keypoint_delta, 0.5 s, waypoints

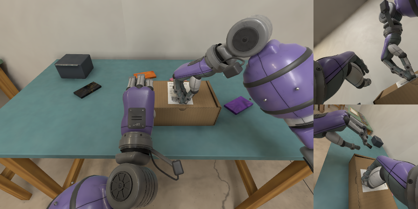R 81 289 344, 0 100 0, -85 0 53, 0, tips 15 42 124, 21 52 125, 4 50 125, -12 51 122. L -26 237 315, 0 31 95, 0 95 -31, 18, tips 15 -30 124, 21 -63 125, 5 -63 125, -12 -64 122. Base. Head 0 42. Camera 384, 0 67 74, 100 0 0

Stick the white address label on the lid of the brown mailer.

R524455508501500499501501499t500497500i500504500m499504500r499505500 L500500500500505499500496502t500500500i500501500m500501500r500500500
